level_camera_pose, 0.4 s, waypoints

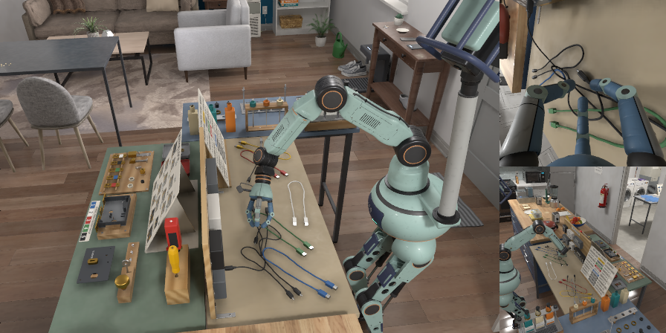R 11 1054 1155, -13 68 -72, 12 73 67, 27, tips 0 -21 147, 18 11 147, -18 11 147. Base. Camera 1965, -1 57 82, 100 2 0
R503764539487568428512573567027t500500500i500500500m500500500 B500500500

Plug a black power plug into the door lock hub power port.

R500765531486568428512573567025t500501500i499500500m500499500
